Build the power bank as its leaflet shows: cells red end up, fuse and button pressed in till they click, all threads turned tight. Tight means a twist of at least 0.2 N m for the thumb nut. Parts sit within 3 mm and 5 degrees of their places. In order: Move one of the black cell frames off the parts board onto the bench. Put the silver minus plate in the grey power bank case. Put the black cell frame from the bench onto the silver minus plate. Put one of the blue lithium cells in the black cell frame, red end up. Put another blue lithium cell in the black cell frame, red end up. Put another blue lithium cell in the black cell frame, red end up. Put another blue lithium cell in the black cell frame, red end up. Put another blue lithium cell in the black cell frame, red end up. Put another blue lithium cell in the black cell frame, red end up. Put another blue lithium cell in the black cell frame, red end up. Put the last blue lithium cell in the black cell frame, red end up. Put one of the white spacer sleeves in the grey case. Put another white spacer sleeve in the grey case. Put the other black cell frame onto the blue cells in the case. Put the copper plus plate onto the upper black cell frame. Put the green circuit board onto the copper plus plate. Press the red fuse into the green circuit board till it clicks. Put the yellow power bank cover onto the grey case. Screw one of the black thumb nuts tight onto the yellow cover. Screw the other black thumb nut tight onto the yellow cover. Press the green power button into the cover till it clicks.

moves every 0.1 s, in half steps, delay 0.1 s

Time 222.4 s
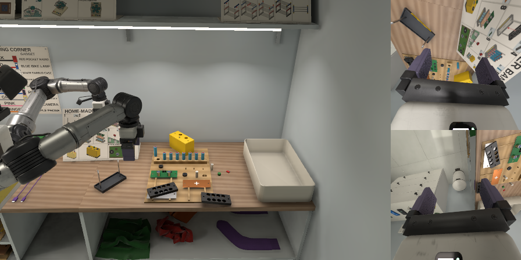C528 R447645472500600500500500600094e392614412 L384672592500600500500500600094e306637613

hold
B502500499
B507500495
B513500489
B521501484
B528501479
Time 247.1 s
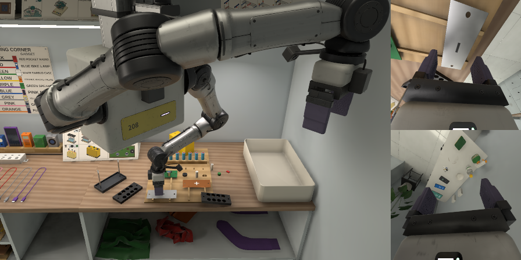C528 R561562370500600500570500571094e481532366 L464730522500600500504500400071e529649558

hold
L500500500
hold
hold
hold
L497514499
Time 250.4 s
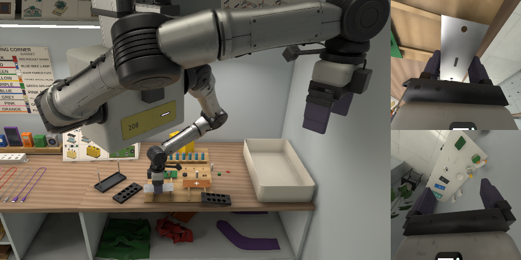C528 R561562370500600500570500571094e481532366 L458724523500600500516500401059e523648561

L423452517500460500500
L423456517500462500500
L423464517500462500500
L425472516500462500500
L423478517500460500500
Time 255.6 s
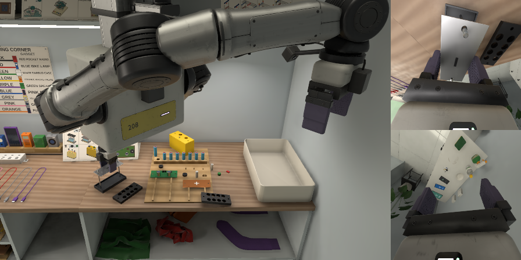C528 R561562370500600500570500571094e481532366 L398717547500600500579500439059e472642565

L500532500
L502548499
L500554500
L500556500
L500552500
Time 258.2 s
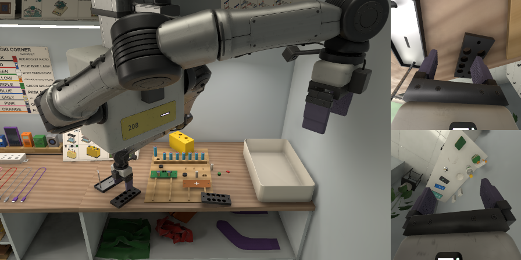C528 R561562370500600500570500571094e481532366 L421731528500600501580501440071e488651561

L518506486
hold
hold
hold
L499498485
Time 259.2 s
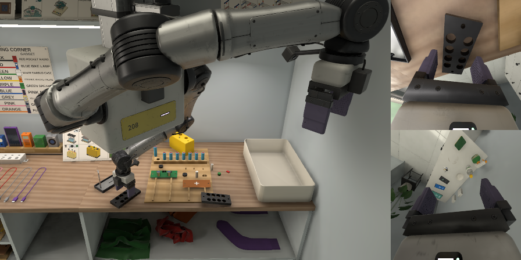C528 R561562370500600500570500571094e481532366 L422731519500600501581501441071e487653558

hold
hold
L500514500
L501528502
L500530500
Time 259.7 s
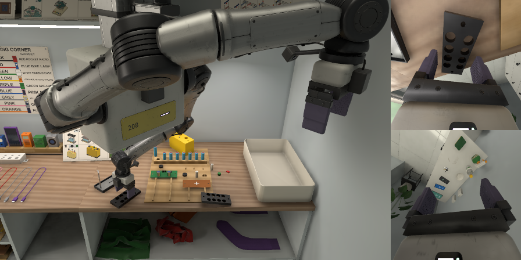C528 R561562370500600500570500571094e481532366 L423734519500600501580500441071e487654557

L500524500
L500516500
L500510500
L500504500
hold
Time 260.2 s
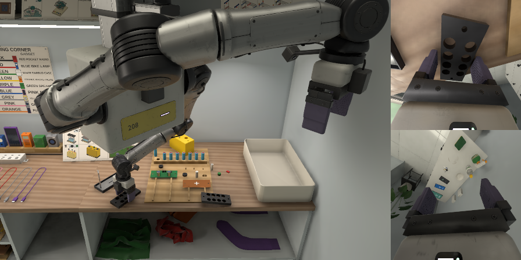C528 R561562370500600500570500571094e481532366 L422738519500600501581501441071e486655555

L500500500499500498460
L500500500499500498460
L500500500500500500460
L500500500500500500460
L502500499500500500490
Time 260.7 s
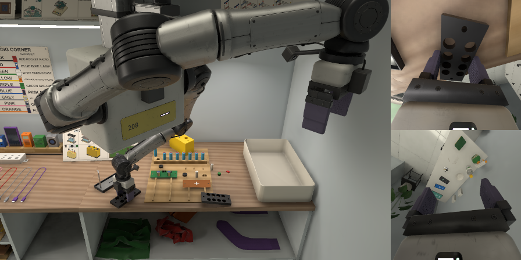C528 R561562370500600500570500571094e481532366 L422738519500600500581500441059e486655555

L500500500500500500490
L500500500500500500490
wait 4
L498480501
L496458505e508490516
L483436520e504480525
L469424536
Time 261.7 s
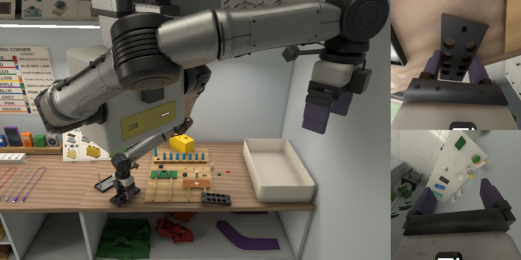C528 R561562370500600500570500571094e481532366 L422732520500600500581500441059e487653558

L456416550
L450418555500502500500
L449422558
L445428560500502500500
L440448567500502500500e467470519
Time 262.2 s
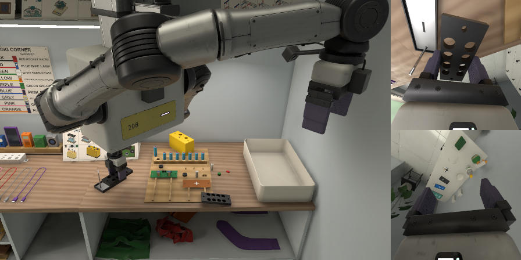C528 R561562370500600500570500571094e481532366 L410711533500600500580500440059e480642568

L440470567
L450494552500502500500
L467508537
L484510517
L496504505
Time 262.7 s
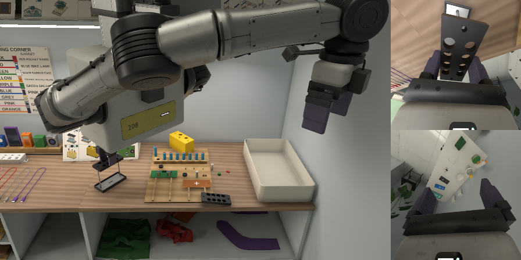C528 R561562370500600500570500571094e481532366 L398707547500600500579500439059e473639569

hold
hold
L501502502
L501506502
L500510500
L499512498
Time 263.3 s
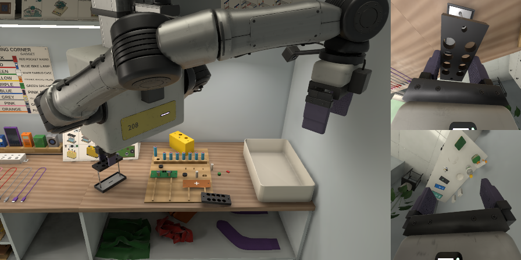C528 R561562370500600500570500571094e481532366 L398708547500600500579500439059e473639568

L500512500
L502512499
L502510499
L500510500
L498510501
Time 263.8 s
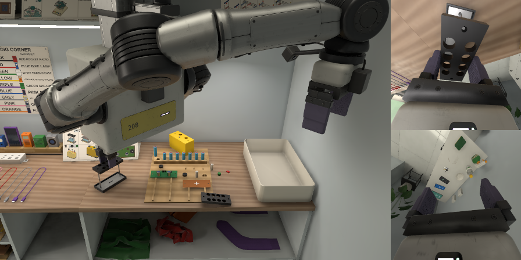C528 R561562370500600500570500571094e481532366 L398711547500600500579500439059e473640567

L500510500
L500510500
L500512500
L500508500
hold
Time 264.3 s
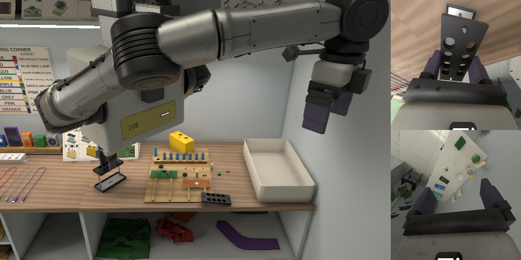C528 R561562370500600500570500571094e481532366 L398714547500600500579500439059e473641566

hold
hold
hold
L500518500
L500538500
L500556500
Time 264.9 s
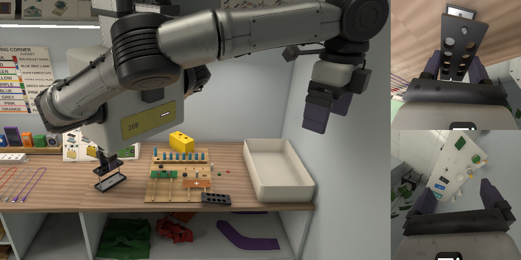C528 R561562370500600500570500571094e481532366 L398717547500600500579500439059e472642565

L500560500
L500564500
L500560500e489524465
L502548499
L502532499
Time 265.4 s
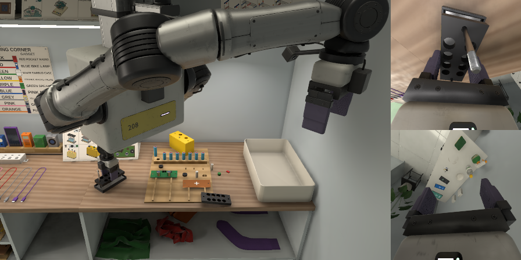C528 R561562370500600500570500571094e481531366 L398732547500600500579500439059e469648557

L501518502
L500510500500500500510
L500506500500500500508
hold
hold
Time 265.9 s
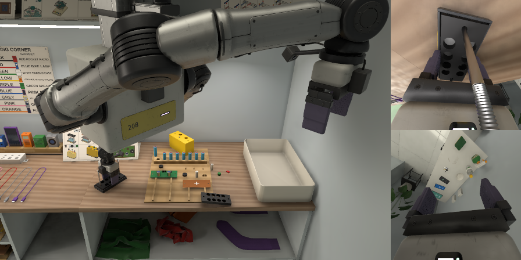C528 R561562370500600500570500571094e481531366 L398736547500600500579500439059e468648555

hold
hold
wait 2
L498472501
L499440503
L505416511
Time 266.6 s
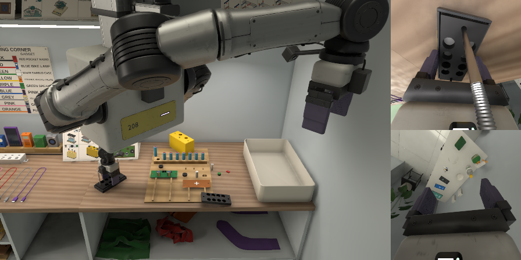C528 R561562370500600500570500571094e481532366 L398732547500600500579500439067e469646559

L516410519500502500462
L527408531e543466554
L537414546499502498500e551466552
L550440562499504498500
L562468576
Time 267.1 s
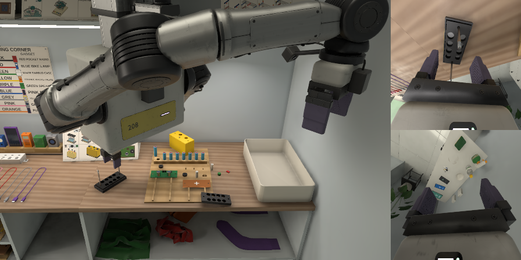C528 R561562370500600500570500571094e481532366 L404710555500600500578500438062e482637572

L570494583500504500500
L570508583500504500500
L569514582500504500500
R500500500 L570516583500504500500e559484515
L569518586500506500500e555486510
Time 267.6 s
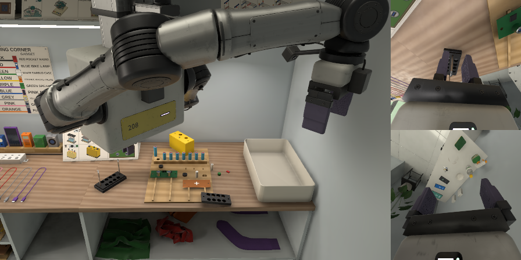C528 R561562370500600500570500571094e481532366 L422710576500600500576500435029e499631579

L568518584e549486508
L567516583500504500500
L569516582500504500500
L566516581500504500500
L562516576500504500500
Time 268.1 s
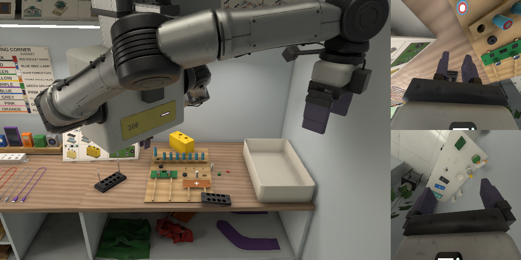C528 R561562370500600500570500571094e481532366 L440714598500600500573500432029e510627581

L548512559
L532506540502502499500
L514504520
hold
L500500500
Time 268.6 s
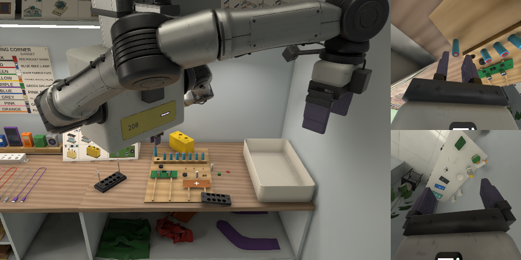C528 R561562370500600500570500571094e481532366 L449717609500600500572500431029e512626582

hold
L500502500
L500514500
L501526497
L501528497
L502526499
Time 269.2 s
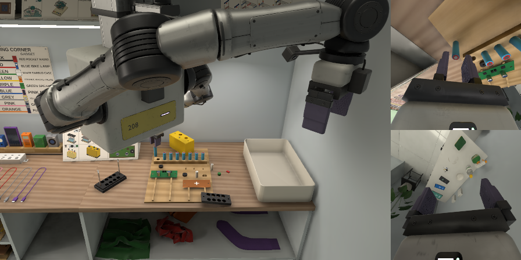C528 R561562370500600500570500571094e481532366 L449720609500600500572500431029e510628581

L501522502
L500520500
L500514500
L500508500
hold
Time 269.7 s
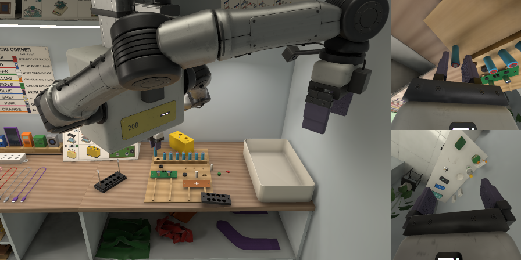C528 R561562370500600500570500571094e481532366 L449725609500600500572500431029e508630580

hold
L500500500500500500471
hold
hold
hold
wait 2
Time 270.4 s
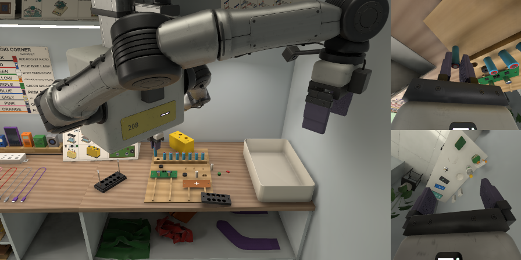C528 R561562370500600500570500571094e481532366 L449725609500600500572500431017e508630580

hold
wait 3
L499482498
L495462494e522486507
L482444478
L468436456498498501500
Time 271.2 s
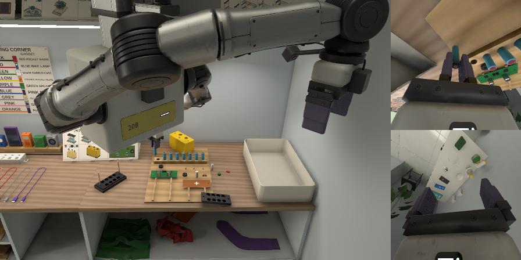C528 R561562370500600500570500571094e481532366 L448720608500600501572500430016e511628581

L454438436498496501500
L447446428
L442452422500496500500
L439458421
L438462419499496498500e464512496
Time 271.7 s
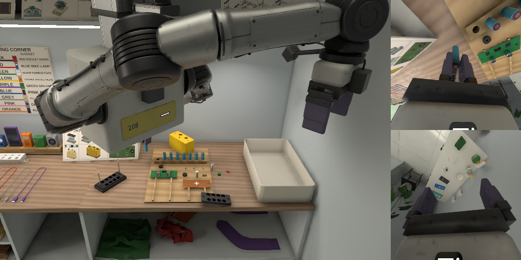C528 R561562370500600500570500571094e481532366 L435705591500600501574501433016e509625583

L439466416499496498500
L438468415
L437470417498496501500
L437474417
L437480416500496500500
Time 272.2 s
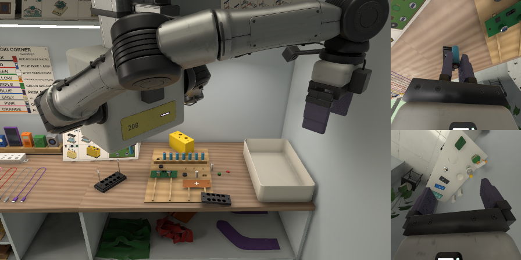C528 R561562370500600500570500571094e481532366 L419696569500600500576500435016e495628581

L436486414500496500500e431526475
L436492414500496500500
L437500413500496500500
L439506416500496500500
L450528433
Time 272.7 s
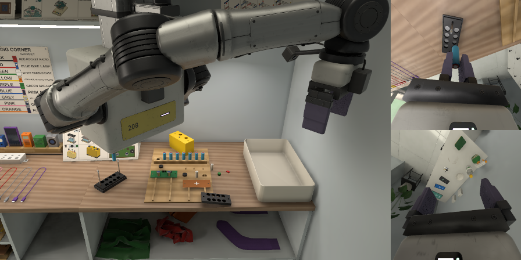C528 R561562370500600500570500571094e481532366 L403694546500600500578500438016e476635573

L466554455
L484572477e483534462
L495574491
L502568499
L501560502501498502500
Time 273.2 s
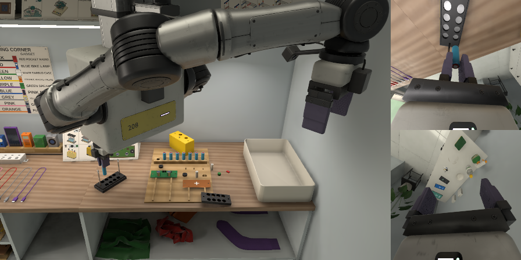C528 R561562370500600500570500571094e481532366 L396710538501600500579500438016e470642564

L501550502
L500540500
L500522500
hold
L501500502
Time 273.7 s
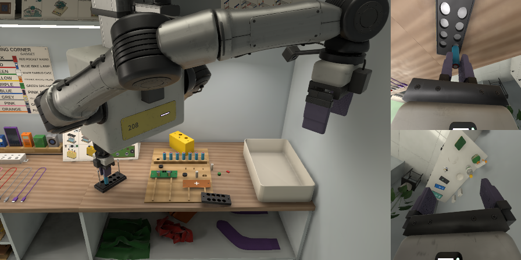C528 R561562370500600500570500571094e481532366 L396720538500600500579500439016e469644561

hold
hold
L500504500
L500508500
L500510500
L500510500
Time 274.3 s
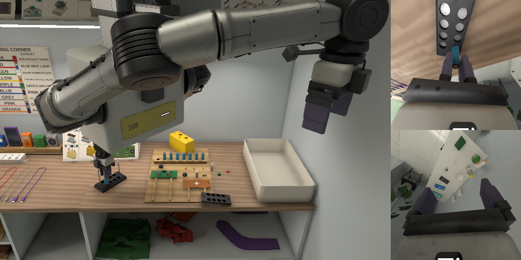C528 R561562370500600500570500571094e481532366 L396721538500600500579500439016e469645561

L500510500
L500510500
L500510500
L500510500
L502508499
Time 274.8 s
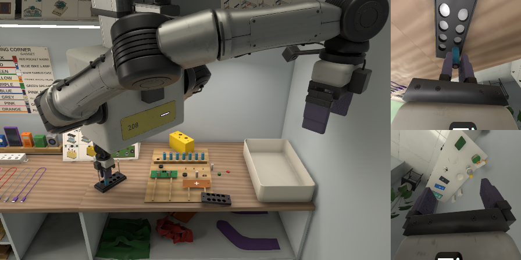C528 R561562370500600500570500571094e481532366 L396724538500600500579500439016e469646559

L500506500500500500510
L500504500500500500507
hold
hold
hold
